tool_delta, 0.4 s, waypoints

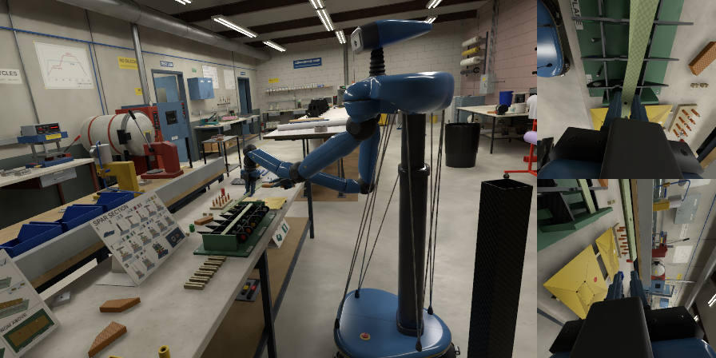R -19 486 1767, -83 29 47, -30 -95 6, 16. L -141 484 1647, -10 99 9, -90 -13 41, 19. Base. Camera 1434, -2 25 97, 100 9 0

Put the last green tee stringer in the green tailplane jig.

R457471491532513497500 L571473535512505485481 B500500500
